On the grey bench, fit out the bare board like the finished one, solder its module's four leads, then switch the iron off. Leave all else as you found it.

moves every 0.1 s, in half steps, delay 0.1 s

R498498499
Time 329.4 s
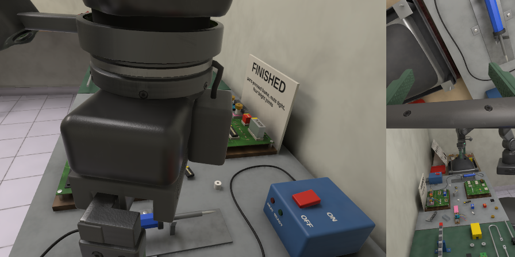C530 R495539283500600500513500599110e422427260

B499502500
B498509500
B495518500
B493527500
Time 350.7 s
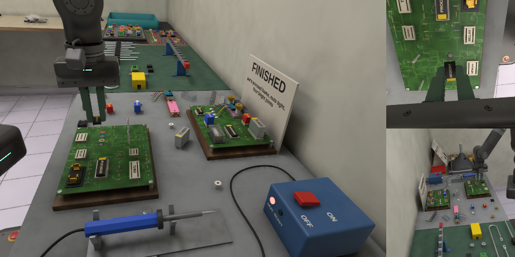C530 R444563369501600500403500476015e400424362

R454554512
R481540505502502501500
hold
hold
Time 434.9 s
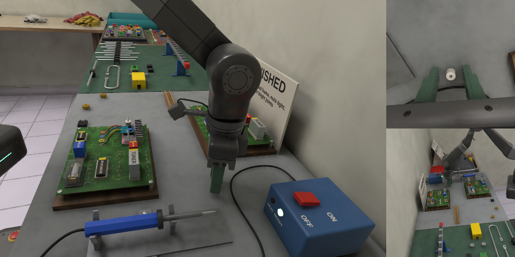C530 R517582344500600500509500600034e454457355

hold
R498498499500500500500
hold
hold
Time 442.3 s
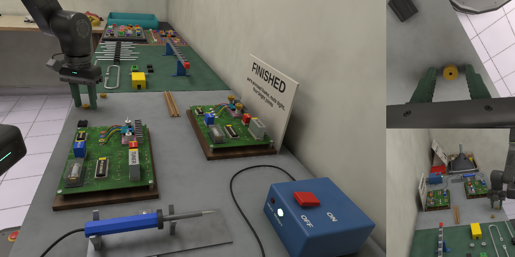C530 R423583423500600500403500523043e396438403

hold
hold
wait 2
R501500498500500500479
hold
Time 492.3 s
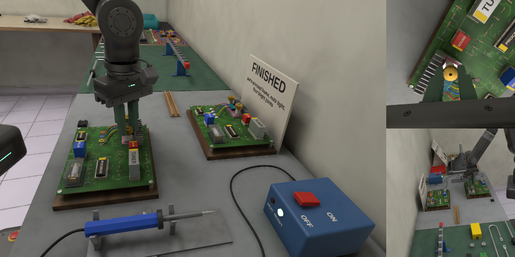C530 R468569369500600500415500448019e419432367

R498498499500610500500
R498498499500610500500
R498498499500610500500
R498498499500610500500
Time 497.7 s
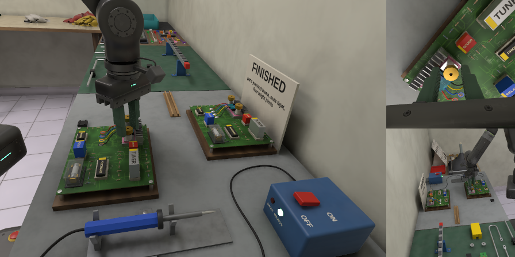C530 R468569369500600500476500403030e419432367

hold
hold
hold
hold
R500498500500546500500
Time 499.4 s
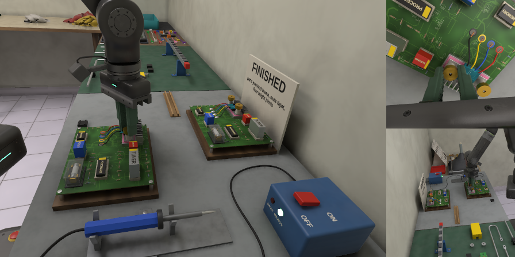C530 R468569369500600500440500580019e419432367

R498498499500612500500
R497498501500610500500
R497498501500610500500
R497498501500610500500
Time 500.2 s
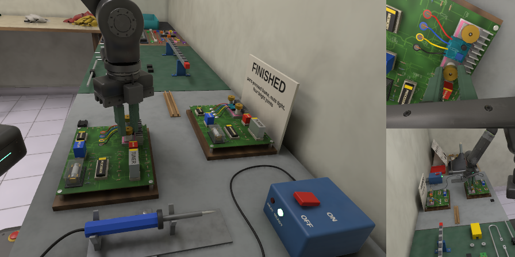C530 R468569369500600500591500540019e419432367

R497498501500610500500
R499498502500610500500
R499498502500610500500
R499498502500610500500
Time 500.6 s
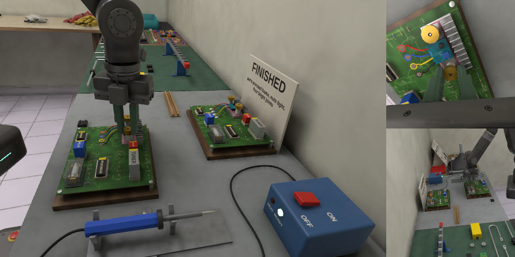C530 R468569369500600500595500468019e419432367

R499498502501604498511
R499498502501564498500
R499498502500522500500
hold
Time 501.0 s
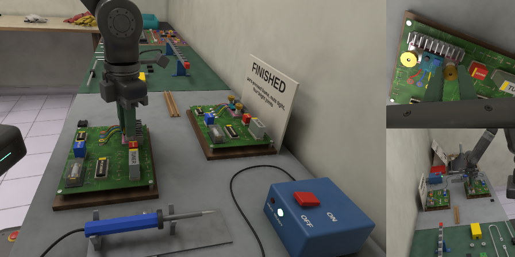C530 R468569369500600500560500420026e419432367

hold
hold
R498498499500452500500
R498498499500406500500
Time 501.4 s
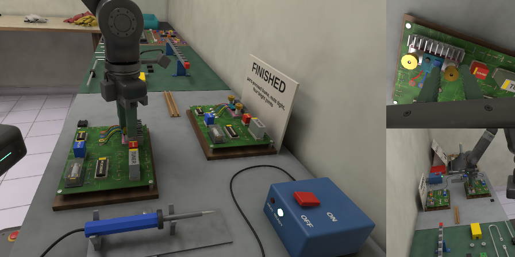C530 R468569369500600500571500430030e419432367

R498500499500390500500
R498500499500390500500
R498498499500390500500
R501498498502390501500
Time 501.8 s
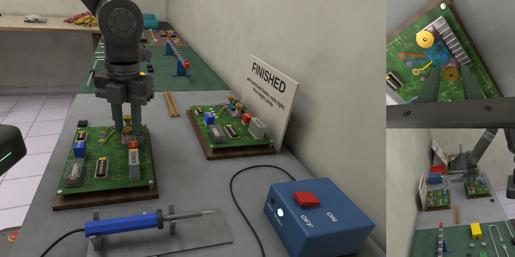C530 R468569369500600500600500495030e419432367

R501500498502390501500
R498500499500390500500
R496498499500390500500
R498498499501390498500
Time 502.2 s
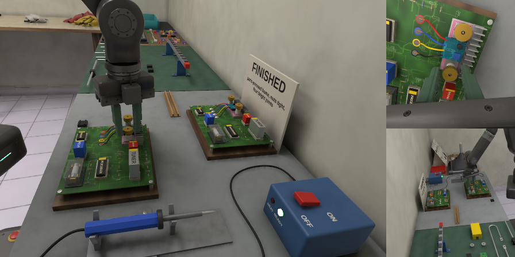C530 R468569369500600500562500579030e419432367

R500500500501390498500
R498500499500390500500
R498498499500390500500
R498498499500390500500
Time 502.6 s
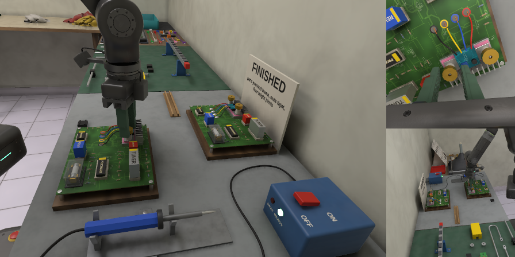C530 R468569369500600501482500598030e419432367

R498498499500388500500
R498500499500388500500
R501500498500390500500
R501498498501390498500
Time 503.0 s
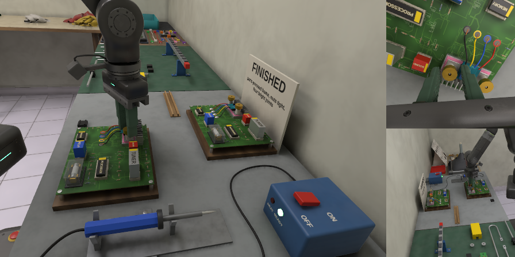C530 R468569369499600500414499552030e419432367

R498498499501390498500
R496500499498390499500
R498500499498390499500
R498498499500390500500
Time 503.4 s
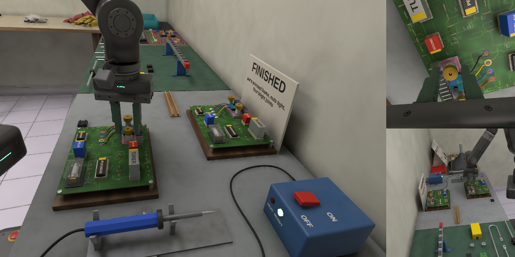C530 R468569369500600500402500480030e419432367

R498498499500390500500
R500500500500390500500
R500500500500390500500
R498498499500398500470
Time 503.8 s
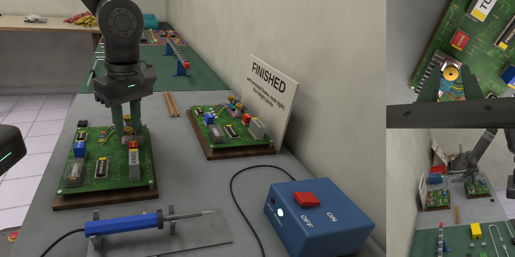C530 R468569369500600500450500414030e419432367

R498498499503436499500
hold
R499500497500498500500
hold
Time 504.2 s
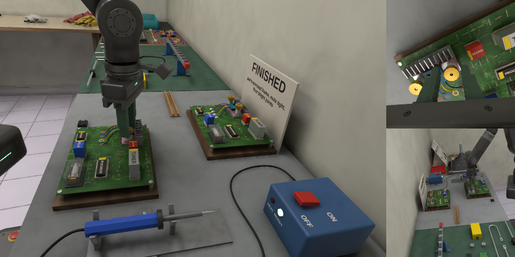C530 R468569369500600501486501401020e419432367

hold
hold
hold
R498500499500546500500
R498500499500594500500
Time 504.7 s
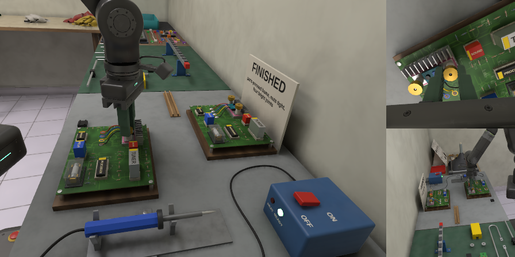C530 R468569369500600500472500404019e419432367

R498500499500610500500
R497500501500610500500
R497500501500610500500
R498500499500610500500
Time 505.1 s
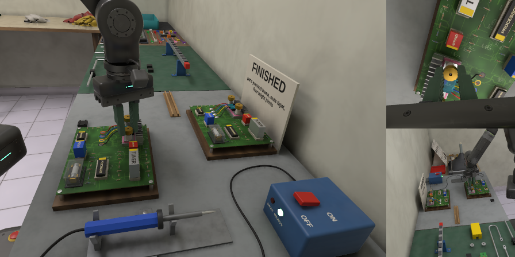C530 R468569369500600500410500457019e419432367

R498500499500610500500
R498498499500610500500
R497500501500610500500
R497500501500610500500
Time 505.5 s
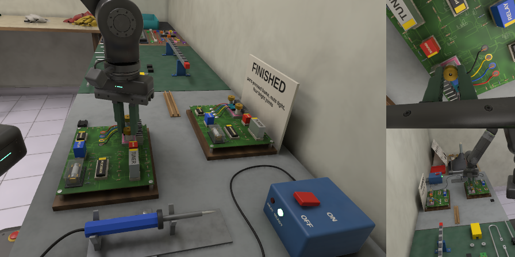C530 R468569369500600500408500539019e419432367

R497500501500610500500
R498498499500610500500
R498498499500612500500
R497498501500612500500
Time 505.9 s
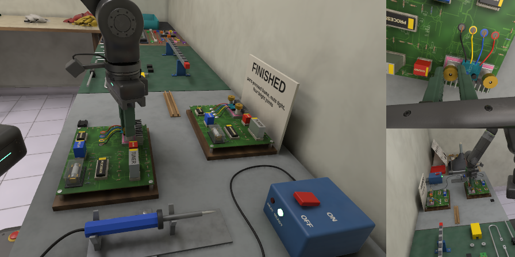C530 R468569369500600500479500598019e419432367

R497498501500610500500
R497498501500610500500
R497498501500610500500
R497498501500610500500
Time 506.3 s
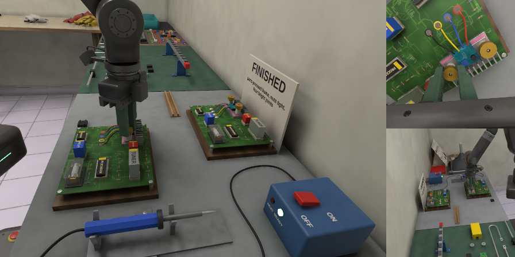C530 R468569369500600500550500587019e419432367

R497498501500610500500
R497498501500610500500
R497498501500610500500
R497498501500610500500
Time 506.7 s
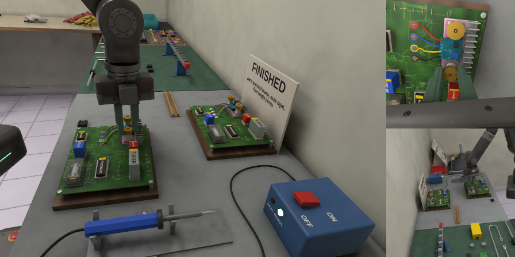C530 R468569369500600500599500510019e419432367

R497498501500610500500
R497498501500612500500
R497498501500612500500
R497498501500602500511
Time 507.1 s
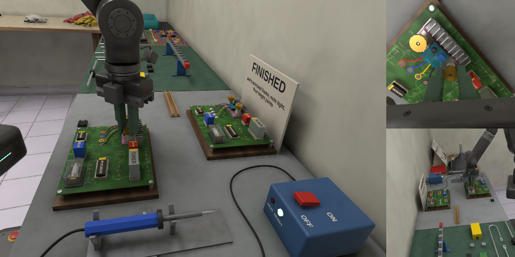C530 R468569369500600500580500440019e419432367

R499498502500562500500
R499498502500522500500
hold
hold
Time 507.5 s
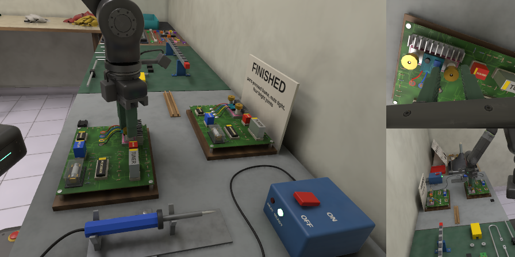C530 R468569369500600500560500420030e419432367

hold
R499500497500452500500
R499500497500406500500
R498498499500392500500
R498498499501390498500
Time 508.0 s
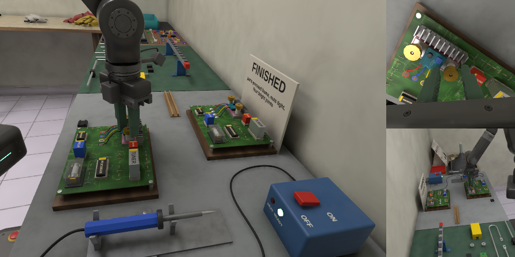C530 R468569369500600500589500455030e419432367

R498500499501390498500
R498500499500390500500
R498498499500390500500
R498498499500390500500
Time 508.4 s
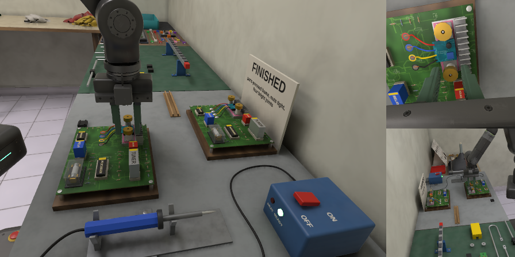C530 R468569369500600500593500537030e419432367

R498498499500390500500
R498500499500390500500
R498500499500390500500
R498500499500390500500
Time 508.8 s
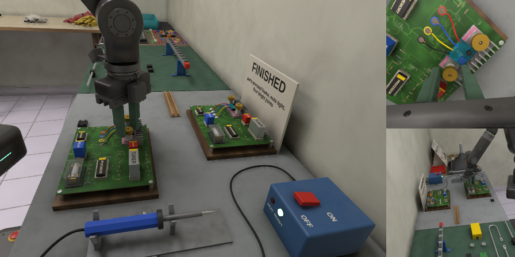C530 R468569369500600500534500594030e419432367

R498498499500390500500
R499498497500390500500
R501498498500388500500
R500500500500388500500
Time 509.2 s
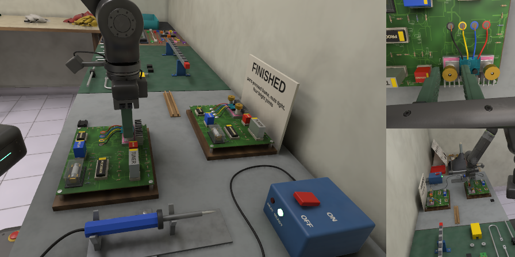C530 R468569369500600500452500588030e419432367

R498500499500390500500
R498498499500390500500
R498498499501390498500
R498500499501390498500
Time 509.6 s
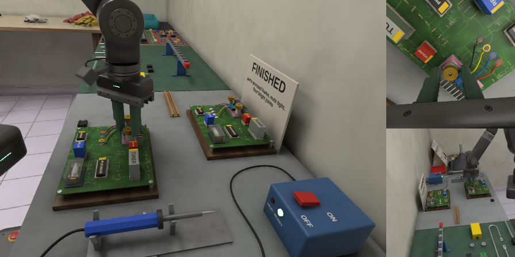C530 R468569369500600500403500522030e419432367

R498500499500390500500
R498498499500390500500
R498498499500390500500
R498500499500390500500
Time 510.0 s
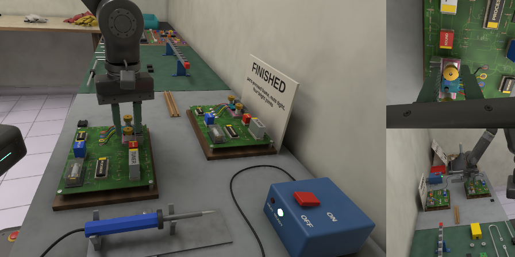C530 R468569369500600500419500442030e419432367

R500500500500390500500
R501498498501398498470
R499498497501436498500
R496500499500478500500
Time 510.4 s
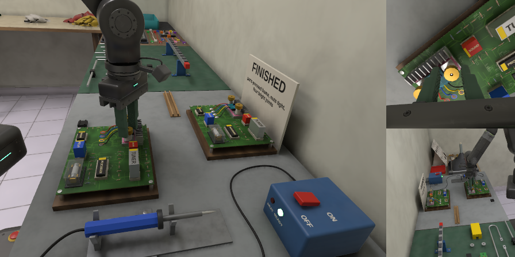C530 R468569369500600500482500402030e419432367

hold
hold
hold
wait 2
R500500500500548500500
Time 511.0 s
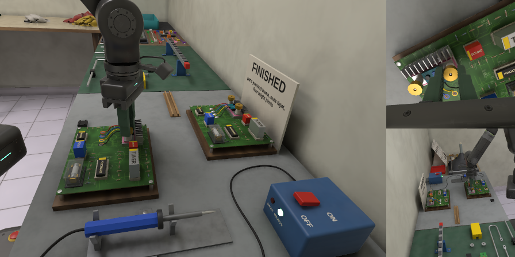C530 R468569369500600500486500401019e419432367

R500500500500598500500
R500500500500614500500
R498500499500614500500
R498500499500614500500
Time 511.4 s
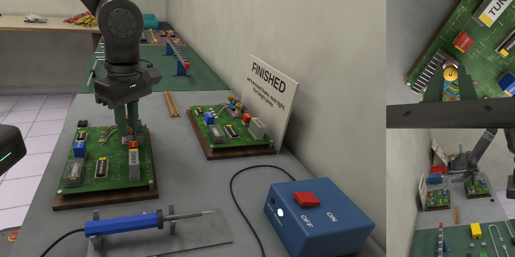C530 R468569369500600500426500433019e419432367

R498500499500614500500
R498500499500614500500
R498500499500614500500
R497500501500612500500
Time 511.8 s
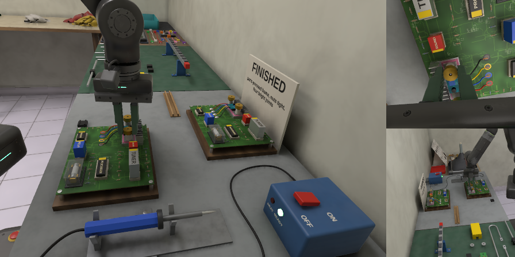C530 R468569369500600500401500513019e419432367

R497500501500612500500
R498500499500614500500
R498500499500614500500
R498500499500614500500
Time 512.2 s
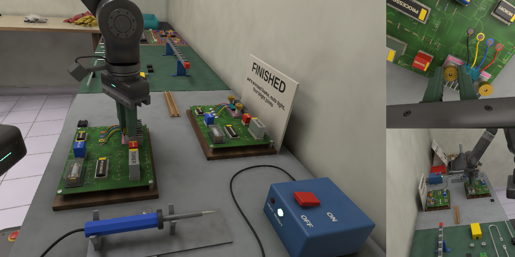C530 R468569369500600500455500589019e420432367

R497500501500616500500
R497500501500616500500
R497500501500616500500
R497500501500616500500
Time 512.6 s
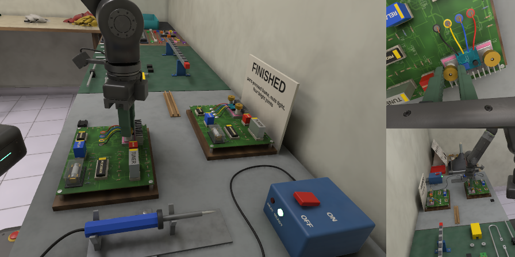C530 R468569369500600500539500592020e419432367

R497500501500618500500
R500500500500618500500
R500500500500618500500
R498500499501618498500
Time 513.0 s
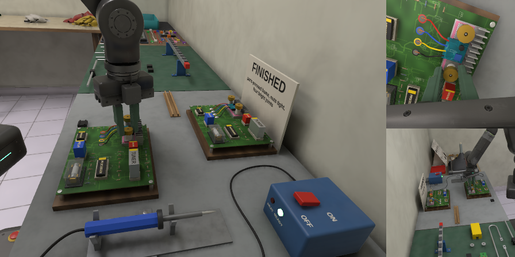C530 R468570369500600500592501539021e420432367

R498498499501616498500
R498498499500616500500
R498498499500608500500
R498500499500568500500
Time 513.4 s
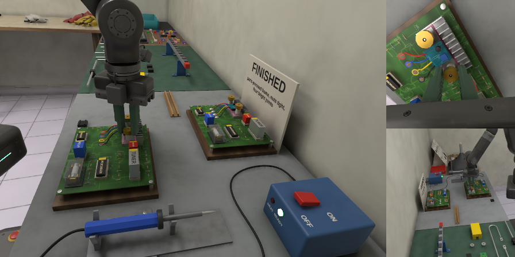C530 R468570369500600500589500455020e419432367

hold
R496500499500506500500
hold
hold
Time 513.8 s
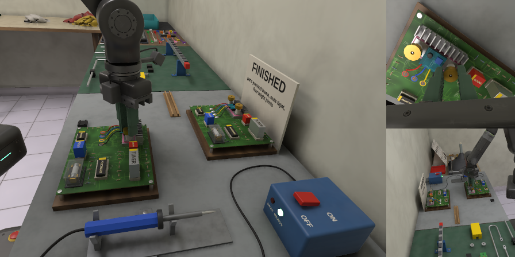C530 R468570369500600500579500439020e419432367

R496500499500530500500
R496500499500552500500
R496500499500540500500
hold
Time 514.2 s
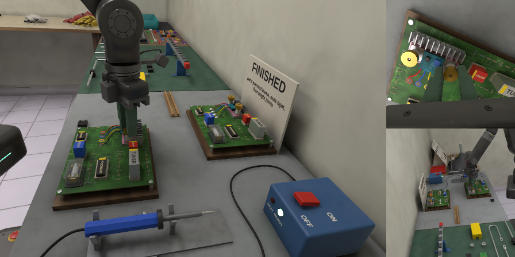C530 R468570369500600500562500422021e419432367

hold
R498498499500502500510
hold
hold
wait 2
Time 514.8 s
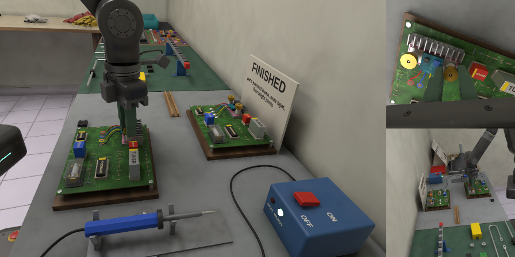C530 R468570369500600500562500421031e419432367

R498500499
R498496499500498500500
R500472494500490500500
R502450484500478500500
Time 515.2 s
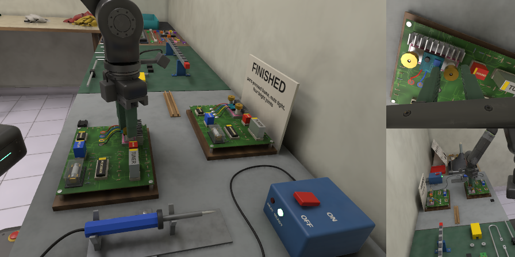C530 R468567368500600500564500423031e417431366

R506462468499452502500
R510484454497430503513
R512496449497422503500
R512498449497420501500
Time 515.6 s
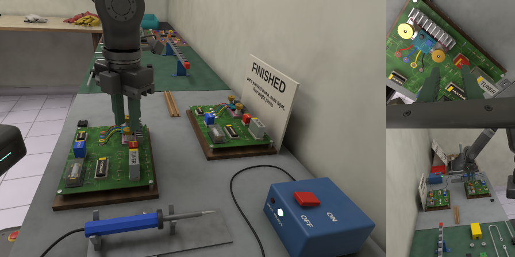C530 R470562360499600498592500461031e415429361

R512500449496420500500
R512500449496420500500
R514500449496420499500
R514500449496420499500
